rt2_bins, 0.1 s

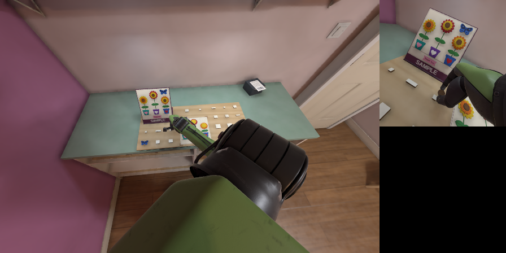R 494 -290 51, 19 14 -97, 82 -56 8, 7, tips 15 32 124, 15 63 125, 7 45 64, -10 43 57. Base. Head -46 57. Camera 98 -50 756, 37 -39 -84, -72 -69 0

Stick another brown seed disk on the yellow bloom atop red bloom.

0 123 117 129 122 131 129 255 128 128 128 128 128 128 128 128 128 128 128 128 128 128 128 128 128
